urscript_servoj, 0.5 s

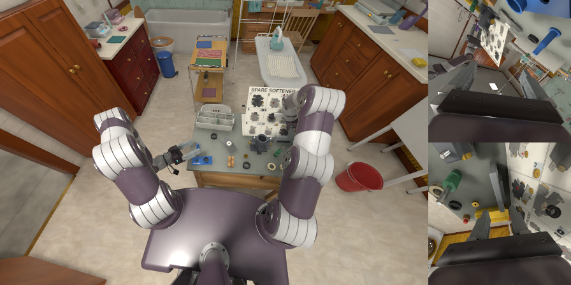R joints 10 54 -3 85 -32 45 102, 544 -358 126, 1 -38 -92, 100 3 0, 44. L joints 40 42 48 105 -91 -86 10, 372 159 131, 62 -78 -7, 69 58 -43, 94. Torso joints 731. Base. Camera 11 9 773, 53 6 -85, 12 -99 0
servoj([0.1720, 0.9392, -0.0570, 1.4822, -0.5664, 0.7778, 1.7788]) # right
rq_move(137) # right
servoj([0.6974, 0.7294, 0.8438, 1.8400, -1.5804, -1.4954, 0.1734]) # left
rq_move(0) # left
set_torso([0.731])
set_base([0.000, 0.000, 0.0000])

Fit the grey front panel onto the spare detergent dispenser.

servoj([0.1672, 1.0362, -0.0165, 1.4312, -0.6199, 0.7053, 1.8470]) # right
set_base([0.000, 0.000, 0.0002])
